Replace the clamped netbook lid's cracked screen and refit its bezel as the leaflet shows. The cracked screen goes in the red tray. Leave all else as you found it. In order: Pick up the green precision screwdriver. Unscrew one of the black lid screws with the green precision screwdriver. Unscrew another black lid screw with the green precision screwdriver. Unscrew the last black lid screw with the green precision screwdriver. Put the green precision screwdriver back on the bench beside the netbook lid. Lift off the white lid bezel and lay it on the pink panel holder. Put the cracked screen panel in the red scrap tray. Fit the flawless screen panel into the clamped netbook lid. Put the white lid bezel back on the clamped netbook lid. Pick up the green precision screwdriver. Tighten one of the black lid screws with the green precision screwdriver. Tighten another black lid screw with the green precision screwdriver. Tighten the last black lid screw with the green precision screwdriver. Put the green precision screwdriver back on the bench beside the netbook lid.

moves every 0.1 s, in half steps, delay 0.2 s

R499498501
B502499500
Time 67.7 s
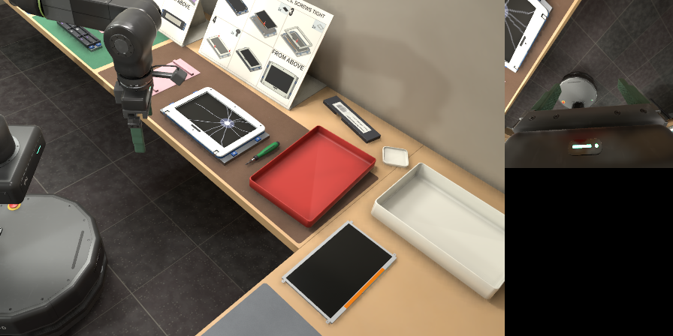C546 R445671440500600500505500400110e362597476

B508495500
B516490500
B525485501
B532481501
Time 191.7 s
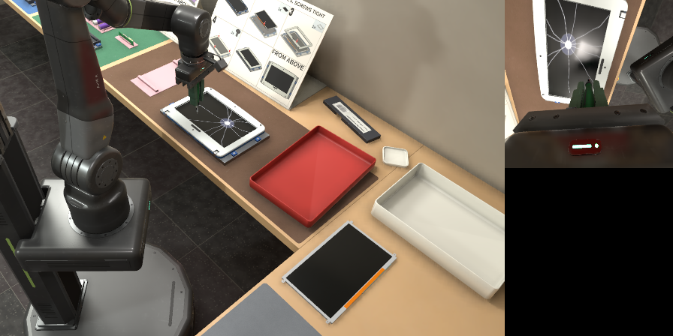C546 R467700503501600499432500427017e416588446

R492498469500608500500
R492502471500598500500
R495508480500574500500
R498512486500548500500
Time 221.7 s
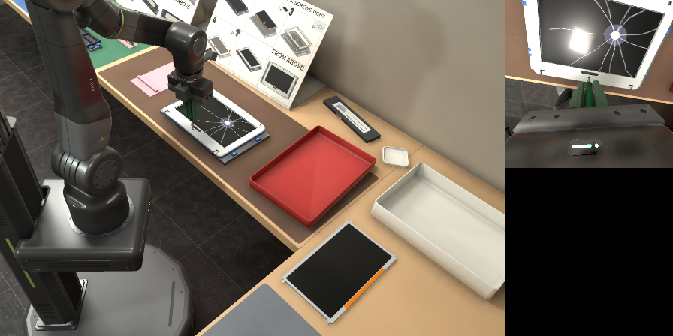C546 R465705494501600501596500471017e414587443

R500512500500380500500
R500512500500382500500
R501512499500382500500
R501512499500380500500
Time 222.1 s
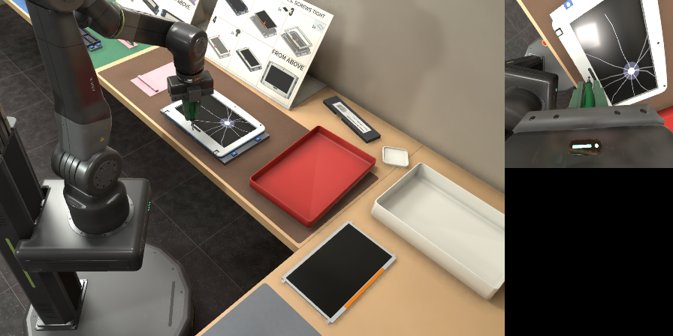C546 R465705494500600501588500547017e415587443

R501512499501380499500
R501512499501382499500
R501512499500382500500
R500512500500382500500
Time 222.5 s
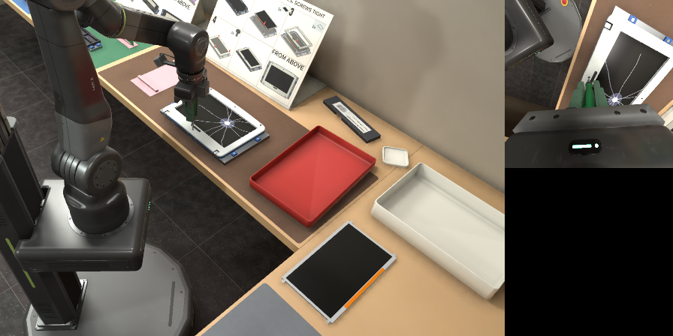C546 R465705494499600500507500600017e415587443

R500512500500390500500
R500512500500430500500
R500512500501474501500
hold
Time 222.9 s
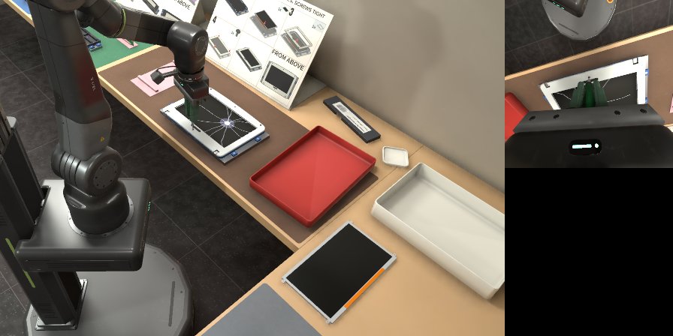C546 R465705493499600499433501574017e415587444

hold
R500504500500504500500
R500496500500518500500
R500496500500556500500
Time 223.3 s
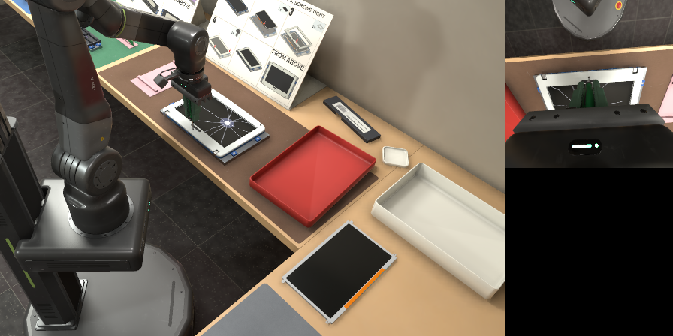C546 R465705493499600499429500570017e415587444

R500496500500592500500
R500498500500610500500
R499500499500614500500
R499500499500612500500
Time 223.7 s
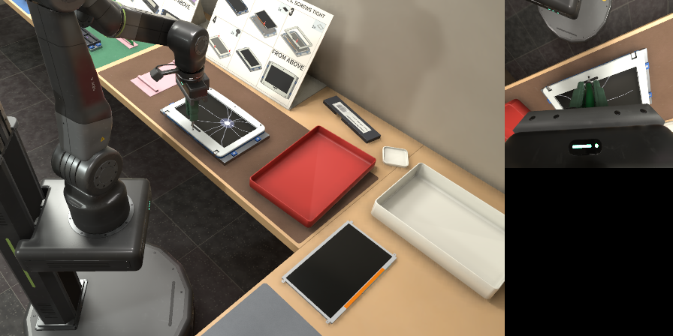C546 R465704494499600500474500596017e415587443

R501500499500612500500
R501500499500614500500
R500500500500614500500
R500498500500614500500
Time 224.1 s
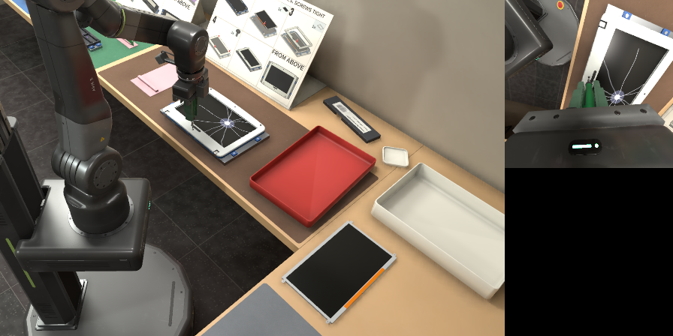C546 R465704494499600501557500582017e414587442

R500500500500614500500
R500500500500614500500
R500500500500614500500
R501500499501612501500
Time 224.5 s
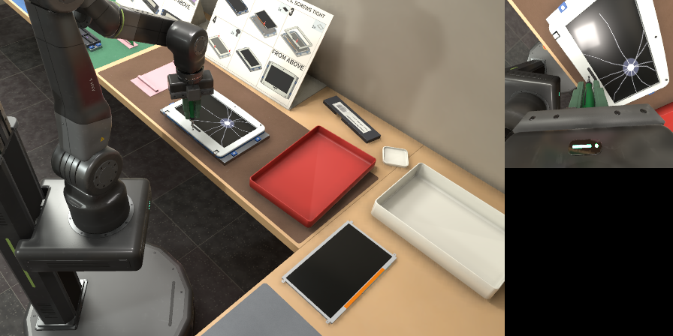C546 R465704494500600501600500508017e414587442

R500500497501612501500
R499500499500614500500
R500500500500614500500
R501500499500614500500
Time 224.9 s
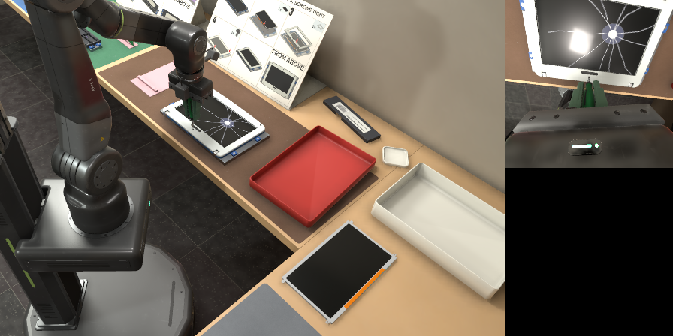C546 R465704494501600501570500429017e414587442

R501500499500614500500
R500500500501614501500
R499500499501614501500
R500498497500612500500
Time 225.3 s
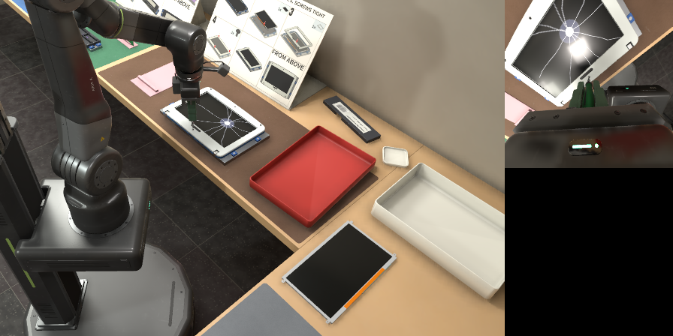C546 R465704494502600500500500400017e414587442

R501498499500612500500
R500500500500614500500
R499500499500614500500
R499500499500614500500
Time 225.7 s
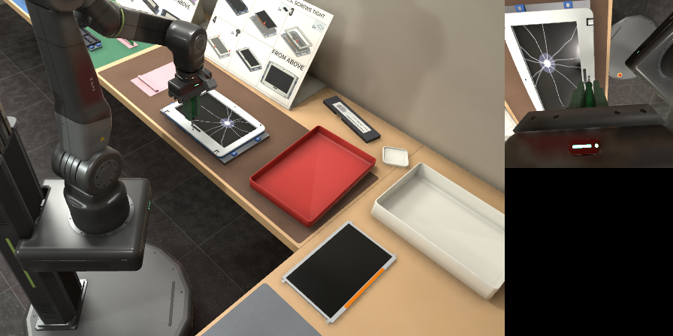C546 R465704494501600499417500444017e414587443

R501500499500606500500
R501508499500572500500
R499514499500536500500
hold
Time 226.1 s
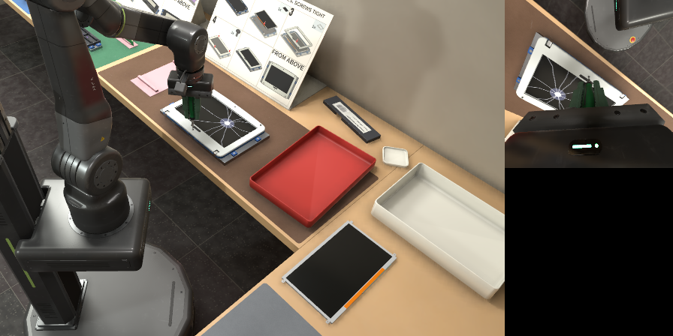C546 R465704494500600499402500522017e415587444

R499512499500502500500
hold
hold
R500512500500450500500
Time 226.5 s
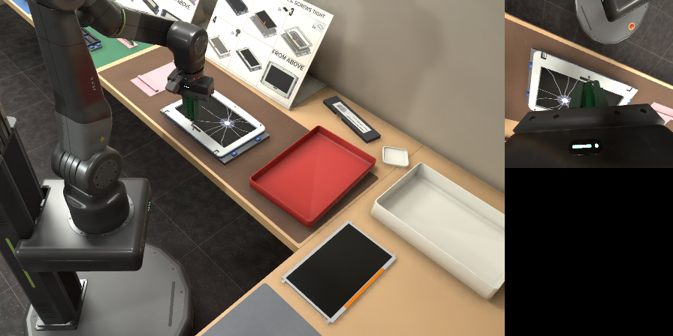C546 R465705494500600499405501532017e415587444

R500512500500400500500
R500512500500384500500
R500512500500382500500
R500512500500380500500
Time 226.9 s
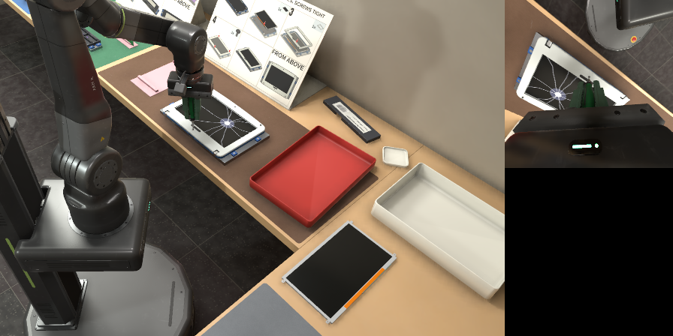C546 R465705494501600499401501485017e415587443

R500512500500380500500
R501512499500382500500
R501512499500382500500
R500512500499380499500
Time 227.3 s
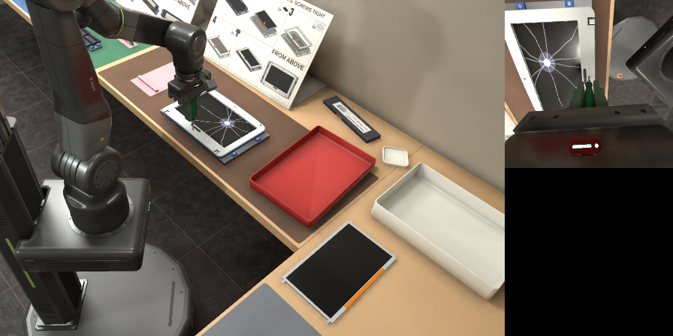C546 R465705494502600500450501413017e414587443

R500512500499380499500
R500512500500382500500
R500512500500382500500
R500512500500382500500
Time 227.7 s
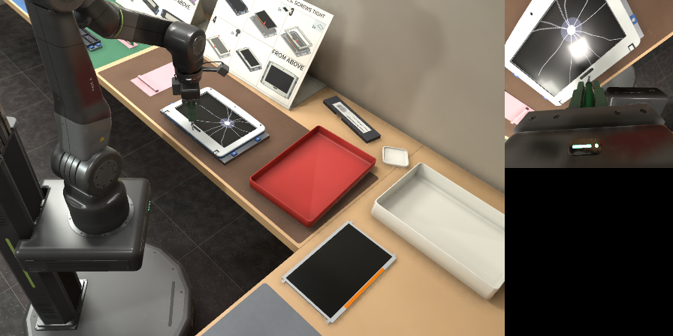C546 R465704494501600501537500407017e414587443

R500512500501380499500
R500512500501380499500
R500512500500382500500
R500512500500382500500
